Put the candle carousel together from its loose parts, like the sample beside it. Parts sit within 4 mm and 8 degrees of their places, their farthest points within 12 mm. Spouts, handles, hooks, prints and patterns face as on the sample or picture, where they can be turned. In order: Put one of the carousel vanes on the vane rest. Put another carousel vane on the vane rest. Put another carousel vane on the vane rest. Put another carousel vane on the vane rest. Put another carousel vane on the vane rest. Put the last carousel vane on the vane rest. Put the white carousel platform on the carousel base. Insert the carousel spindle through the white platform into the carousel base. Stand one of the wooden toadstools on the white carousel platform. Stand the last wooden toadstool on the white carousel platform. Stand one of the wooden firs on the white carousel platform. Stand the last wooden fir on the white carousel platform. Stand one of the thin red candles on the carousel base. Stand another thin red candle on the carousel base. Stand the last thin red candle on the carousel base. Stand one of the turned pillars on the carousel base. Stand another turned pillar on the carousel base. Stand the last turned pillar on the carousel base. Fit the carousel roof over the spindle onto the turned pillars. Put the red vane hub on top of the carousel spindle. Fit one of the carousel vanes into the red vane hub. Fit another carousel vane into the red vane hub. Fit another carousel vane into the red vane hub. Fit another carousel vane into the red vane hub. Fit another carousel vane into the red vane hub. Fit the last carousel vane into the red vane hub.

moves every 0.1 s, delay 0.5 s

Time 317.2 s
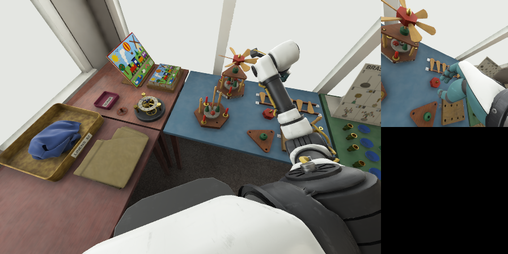C556 R593617382505600494565501576024t515527624i524566625m506567626r490540566l478539560e585602293

R548510486502516498500
R549510485502516498500
R548510484502516498500
R547511483503515498500
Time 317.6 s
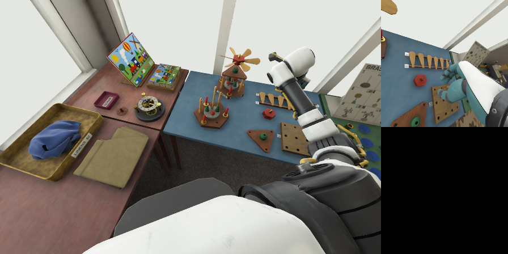C556 R615622378506600493581499558024t515527624i524566625m506567626r490540566l478539560e597594288

R546512482504515498500
R543513482505514498500
R538513482505513498500
R528512485503510499500
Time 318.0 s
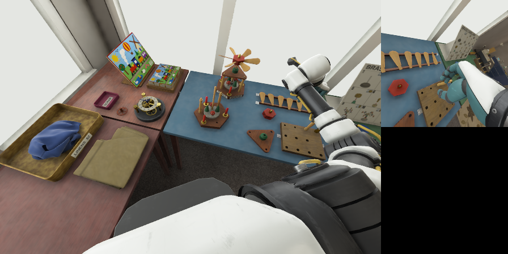C556 R636628372507600493593496537024t515527624i524566625m506567626r490540566l478539560e603588284

R518510489502506499500
R510507492502504499500
R506504494
R503501496501501500500
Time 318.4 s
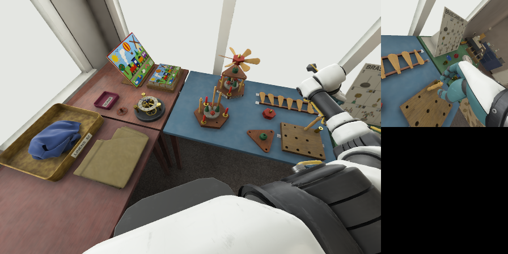C556 R655634365508600498598492516024t515527624i524566625m506567626r490540566l478539560e606584282

hold
hold
hold
hold
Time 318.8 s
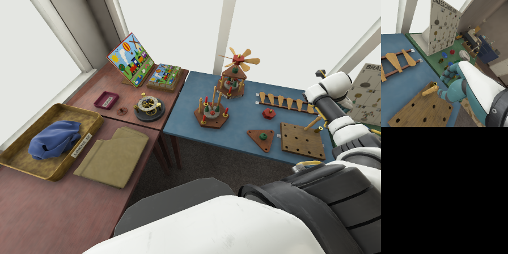C556 R663639361509600500599491507024t515527624i524566625m506567626r490540566l478539560e605585282

hold
R498497499
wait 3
R498507499500500499500
R497516499
R496519499
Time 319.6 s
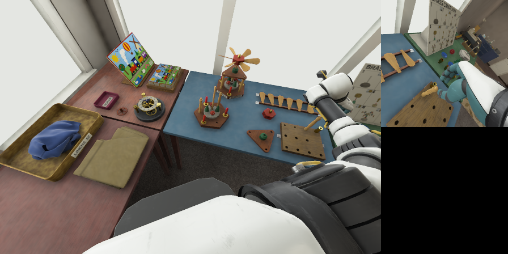C556 R664639361508600501599492506024t515527624i524566625m506567626r490540566l478539560e605585282

R498514499
R498508499
hold
hold
R499497498t500505500i500496500m500494500
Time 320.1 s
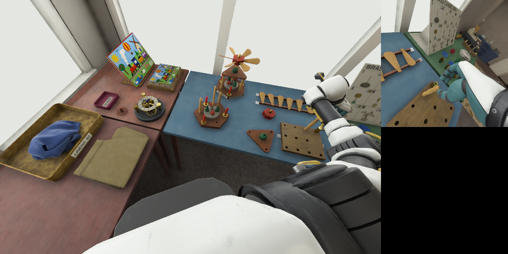C556 R663644361509600501599491506024t515527624i524566625m506567626r490540566l478539560e602590283

hold
Ri500496500m500494500
Rt500504500i500496500m500494499
Rt500504500i500496500m500494500
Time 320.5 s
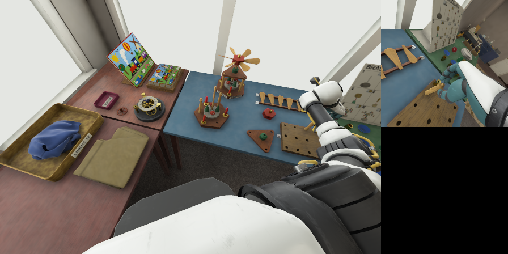C556 R663647361509600501599491506024t515527624i524566625m506567626r490540566l478539560e600592284

Rt500504500i500495500m500495500
Rt500504500i500495500m500495500
Rt500505500i500495500m500499499
Rt500501500i500495500
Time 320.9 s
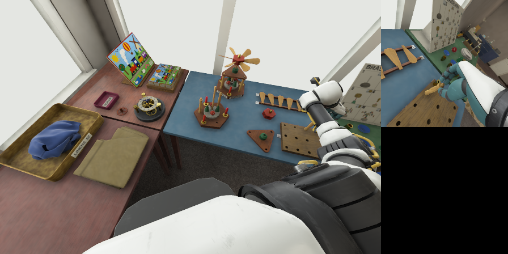C556 R663647361509600501599491506014t515532624i524562625m506560626r490540566l478539560e600592284

Ri500495500
Rt500505498i499498499m500496499l500500499
Rt501511496i499498498m500494498r500500497l500500497
R499497499t501510497l501500497
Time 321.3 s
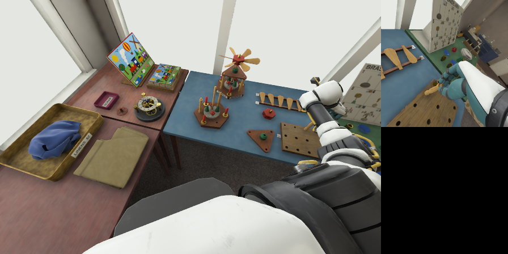C556 R663647361509600501599491506005t515535625i524556625m506555626r490540566l478539560e600592284

R499492499t500508498i499498499r500500497
R499486499r500500497l501501498
R498483498r500500497l500500498
R498485498
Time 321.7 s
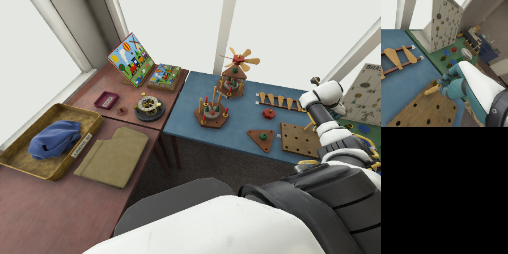C556 R663647361509600501599491506003t515536625i524553626m506556626r490540566l478539559e600592284

R499489498t501507498i499496499r500500497l500500498
R498495499l500501498
Rr500501498l501501498
Rt501506498m500498499l500501498
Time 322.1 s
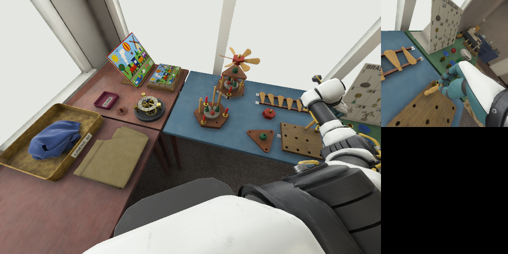C556 R664644361509600501599491506003t515538624i524555625m507556626r490540562l479540556e602590284

R496497499
R484492503498500499500i499496498r499501499
R469488507497499499500
R456489510497498499500
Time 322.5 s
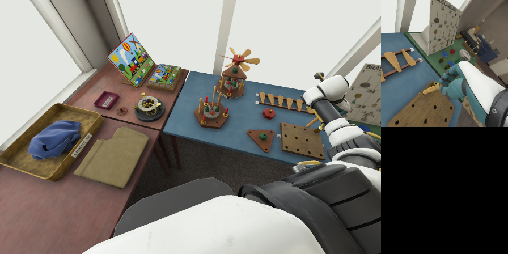C556 R663641361509600501599491506000t515538624i524554626m506553625r490540559l479540554e604588282

R449492509496497499500
R446495509497497500500t501508498m499497499r500501499
R447497508497497500500t501509497i499495498
R447498507498497500500m500496499l500501499
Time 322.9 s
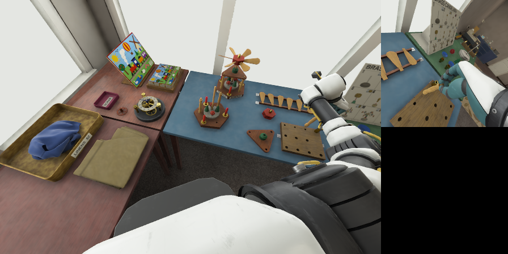C556 R659640363510600499599490506000t515538624i524554625m507553625r490542558l478541552e603588283

R446499506499497500500i499494498r500501499
R446499505499496500500
R445499505499496500500
R446498505499496500500
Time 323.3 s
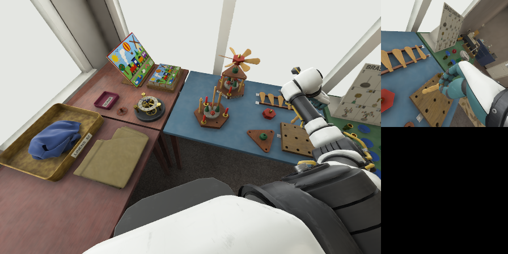C556 R638637367511599495599490511000t515539624i524555625m506553625r490542557l478541552e599594284

R446499504499496501500
R446499503500496501500t501506499i498496499m499498499
R447499502500496501500
R446498502500496501500t501506498r500499501l501499501
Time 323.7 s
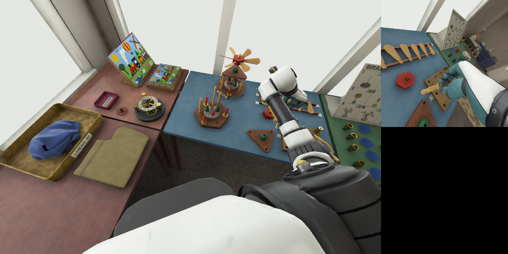C556 R616637370512599494598489516000t515539624i524554625m507553625r490543556l478542551e587605288

R447498502501496501500
R446499502501496501500
R447500501500496501500
R446500501500496501500
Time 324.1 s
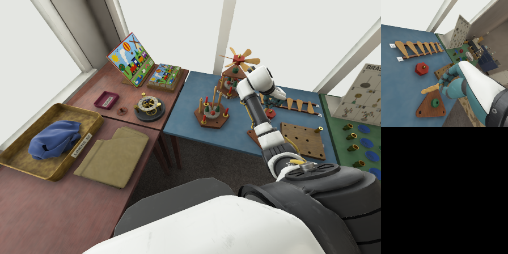C556 R590637372511599494597490523000t515539625i523555626m506553625r490543556l478542551e566616292

R447500500501496501500
R449502500500496501500
R455504499500496501500
R465505499500497501500
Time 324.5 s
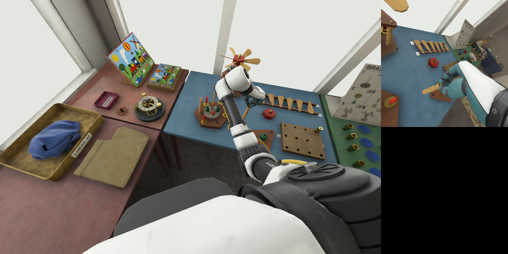C556 R570637373511599495596491528000t515539624i523555626m506553625r490542557l479541552e552619293

R475505499500498501500
R484504499500499501500
R490503498
hold
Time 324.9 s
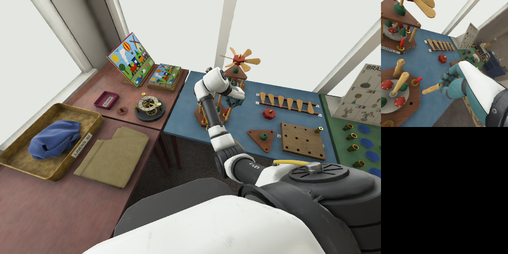C556 R548638374510599496594492533000t515539624i523555626m506553625r490542557l479541552e533620293

hold
hold
R499498499
Rt500506499i499495498m500499500
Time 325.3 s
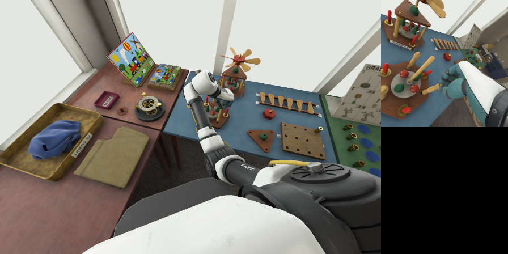C556 R539641374509600496593493536000t515539624i523555626m506553625r490542557l479541552e524620292

R498498499500500498500
R498499499500500495500
R498499499
hold
hold
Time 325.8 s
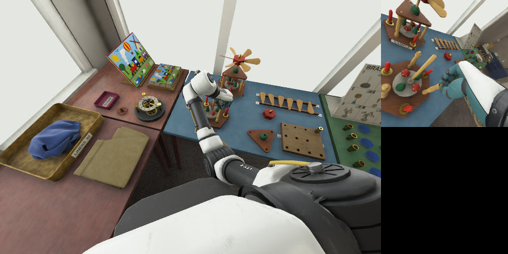C556 R538641374509600496593493536000t515539624i523554626m506553625r490542557l479541552e523620291

hold
hold
R500498498
R501499498
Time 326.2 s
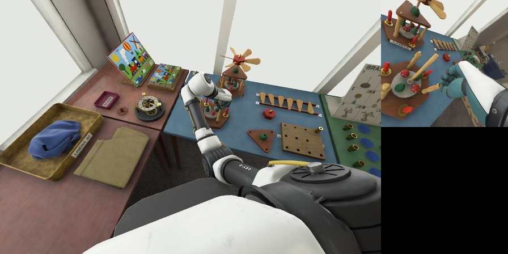C556 R538641374513599496593489536000t515539625i523554625m506553626r490542557l479541552e521619291

hold
hold
hold
hold
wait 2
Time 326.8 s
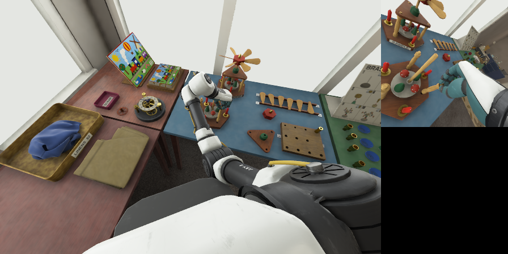C556 R538641374513599496593489536000t515539625i523554625m506553626r490542557l479541552e522620291

hold
hold
R499498499
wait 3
R499499499498500500500
R499500500497500500500
R499503500
R499505499
R499506499
R499506499
hold
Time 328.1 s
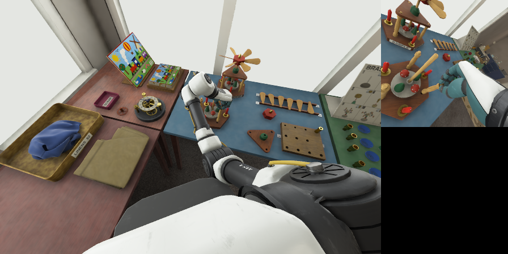C556 R538641374513599495593490536000t515539625i523554625m506553626r490542557l479541552e522619292

hold
hold
R499504498
R499508498
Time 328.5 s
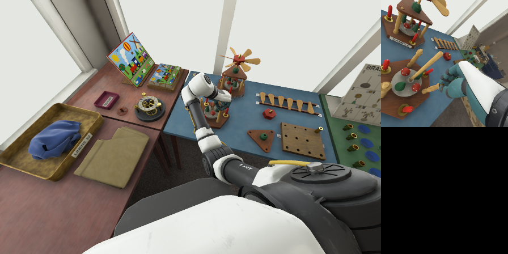C556 R538644374513599493593491536000t515539625i523554625m506553626r490542557l479541552e522619292

R498510497
R498512497t501508497
R498512497t502509497i499495498m500498500r500501499
Rt501510496i499496498m500496498l500501499
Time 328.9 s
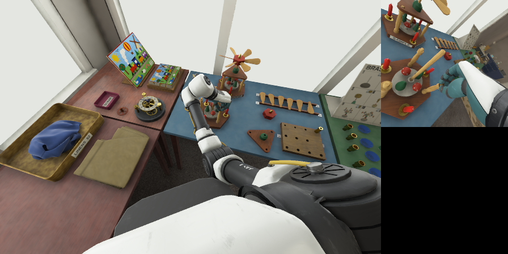C556 R538645374513599493593491536000t515539625i523554625m506553626r490542557l479541552e522619292

R499512498
hold
hold
hold
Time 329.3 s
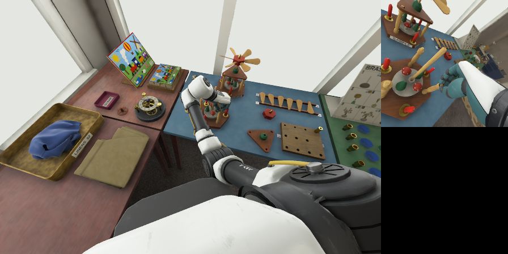C556 R538646375513599495593489536000t515539625i523554625m506553625r490542557l479541552e522620292

hold
R500510498
R501504498
R501499499t501507498i499496499
R500498500t500502500i500499500m500499500
R499498499t500499500i500501500m500501499
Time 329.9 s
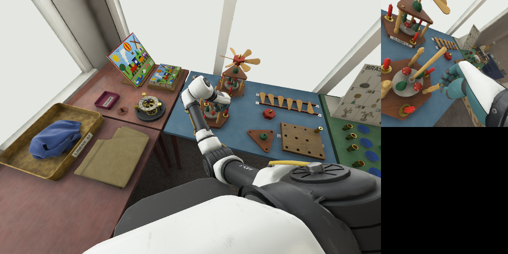C556 R538646375513599495593489536000t514539624i523555625m506552624r490543556l478542551e522620292

R499498498t500497500i500503500m500503499
Rt500495500i500505500m500505500
Rt500488500i501511500m500512501r500500503l501498502
Rt500490500i500512500m500513501r500498506l500499503
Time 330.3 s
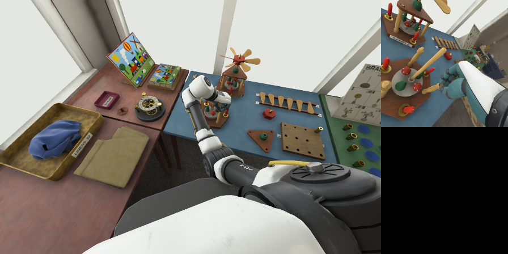C556 R538646374513599494593491536000t515539624i523555625m506553625r490543556l478542551e522620291

Rt500494500i500506500m500507500r500499504l500498506
Rm500502500r500497504l500499504
Rr500498504
R499497499i500499500l500500502
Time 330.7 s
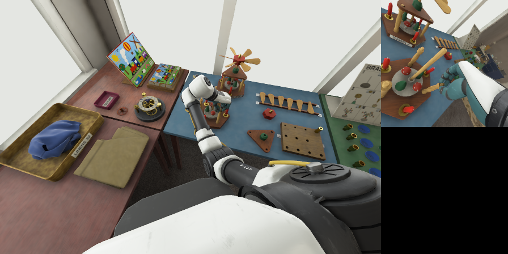C556 R538646374513599493593491536012t514533624i524561625m506559625r490543557l478542551e522620291

R499490499
R499483499r500501501l500500502
R499482499
R499485498l501500501
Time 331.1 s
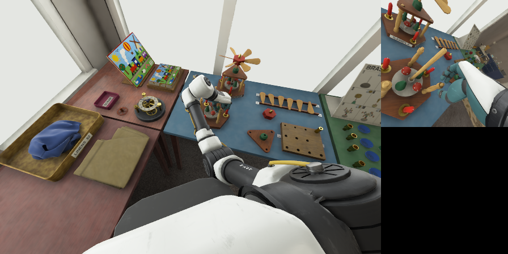C556 R538646374513599493593491536025t514527624i524567625m506567625r490540562l478540557e522620291

R500490499r500500501
R500495499
hold
hold
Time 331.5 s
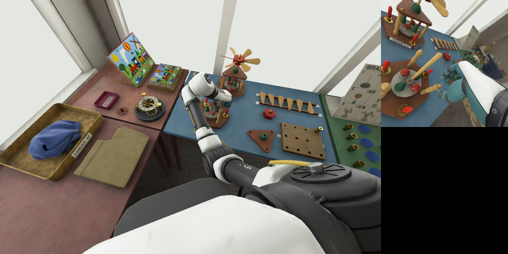C556 R538642374513599493593490536025t514527624i524566625m506567625r490540565l478540559e522619292

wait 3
R515498491505500502500t501487500i500513500m501512500
R532498483510499504500t501484500i500516500m501516500
R545503478513499505500
R549511478515499506500t500494500m500506500
R550517478515499506500
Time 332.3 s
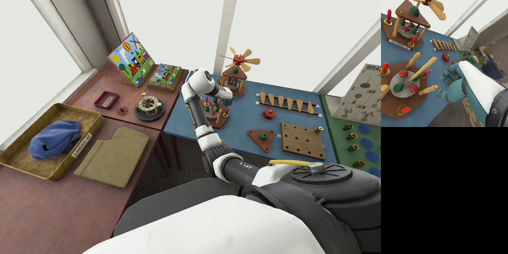C556 R538639374513599493593491536025t514527624i524566625m506567625r490540566l479540559e522618293

R549520479514498505500
R548522480514498505500
R546522481513498506500
R547523481512498506500
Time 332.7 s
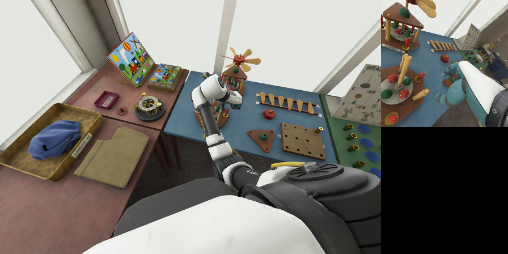C556 R553641368507599508593491536054t515512624i524581625m507582625r490540566l479540559e541627279

R546524481510498506500
R543524481508498507500
R540524483507498508500
R530519487505499507500
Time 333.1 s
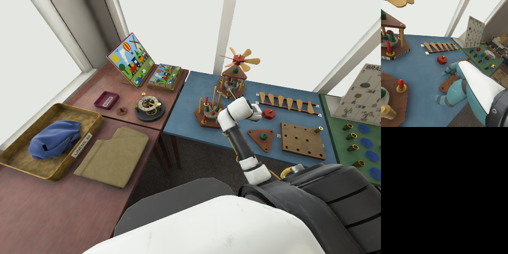C556 R570649361499596527593491536056t515511624i524582625m506582625r490540566l479540559e565627263

R521514490503499505500
R513510494502499503500
R508506496501500502500
R503502498500500501500
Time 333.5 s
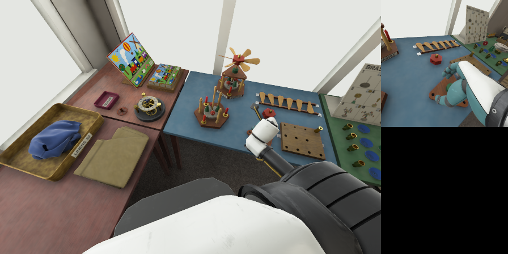C556 R590660354489591541592494538056t515511624i524582625m506582625r490540566l479540559e597607249

hold
hold
R499499501
hold
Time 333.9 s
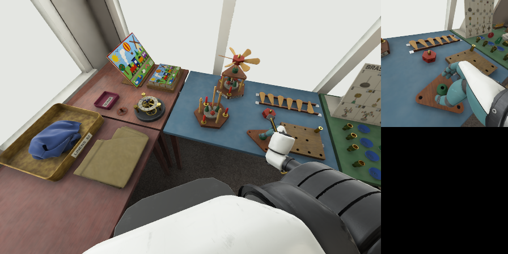C556 R600667349481587546592499540056t515511624i524582625m506582625r490540566l479540559e607594246

hold
hold
hold
hold
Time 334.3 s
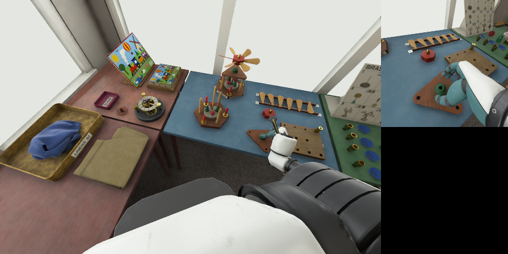C556 R601668349480587546592500540056t515511624i524582625m506582625r490540566l479540559e608593246

hold
hold
R498499502
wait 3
R499508502
R498518502501500500500
R497520501
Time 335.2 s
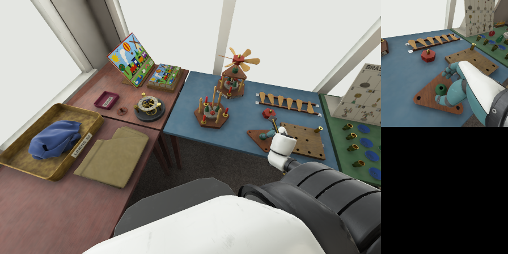C556 R601668349480587546592500540056t515511624i524582625m506582625r490540566l479540559e608594246

R498517500
R499509501
hold
hold
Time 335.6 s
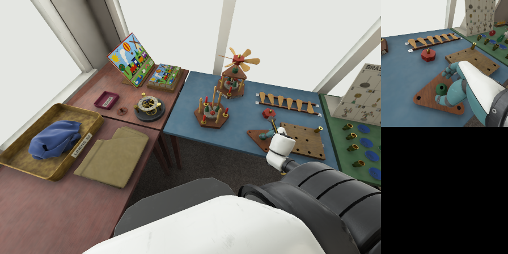C556 R601670350480587546592500540056t515511624i524582625m506582625r490540566l479540559e606596246

R499500500t500507500i500495500m499496501
hold
Ri500495500m499496501
Rt500504500i500495500m500495500
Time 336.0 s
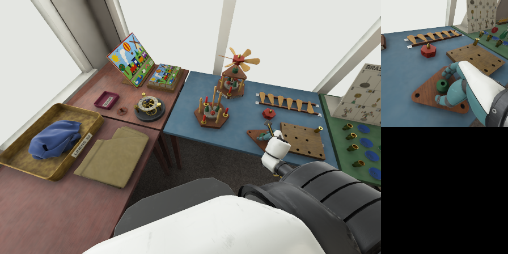C556 R600676350480586547592500540056t515511624i524582625m507582625r490540566l479540559e599605244

Rt500499500i500495500m500495500
Ri500495500
Ri500496500m499495500
Ri500496500m499495500
Ri500496500
